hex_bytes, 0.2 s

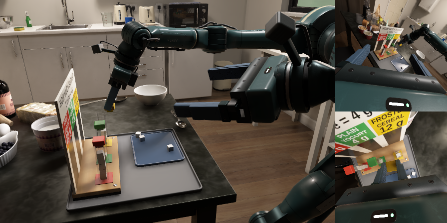R -174 281 699, -43 90 -5, -10 1 100, 27. L 51 137 393, -80 22 55, 52 -20 83, 110. Base. Camera 454, -1 40 91, 100 2 0

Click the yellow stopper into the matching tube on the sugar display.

8DF8F88A087880972EDB6800800800800800800000800800800
